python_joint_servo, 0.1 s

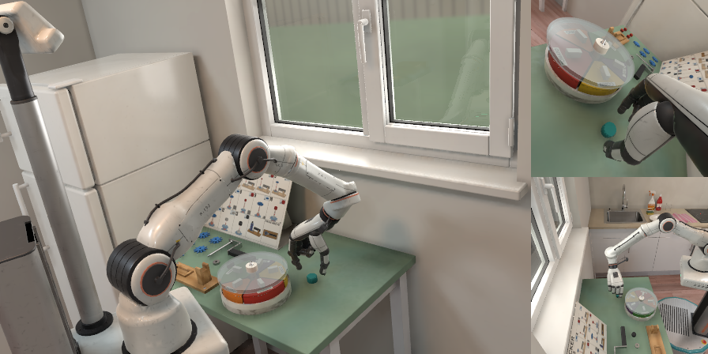R joints -16 59 72 -118 -77 76, 609 290 53, 0 0 -100, -49 87 0, 42, tips 21 23 176, 22 110 179, 9 62 106, -14 57 94, -30 55 84. Torso joints 574. Base. Camera -69 -1045 957, 37 86 -36, 88 -44 -15
arm.servo_j([-0.283, 1.029, 1.254, -2.062, -1.350, 1.326])
arm.gripper.move(0.042)
arm.move_thumb(0.021, 0.023, 0.176)
arm.move_index(0.022, 0.110, 0.179)
arm.move_middle(0.009, 0.062, 0.106)
arm.move_ring(-0.014, 0.057, 0.094)
arm.move_little(-0.030, 0.055, 0.084)
torso.move(0.574)
base.move(0.000, 0.000, 0.000)

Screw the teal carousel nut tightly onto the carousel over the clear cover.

arm.servo_j([-0.283, 1.041, 1.251, -2.062, -1.339, 1.313])
arm.gripper.move(0.038)
arm.move_thumb(0.021, 0.027, 0.176)
arm.move_index(0.022, 0.106, 0.177)
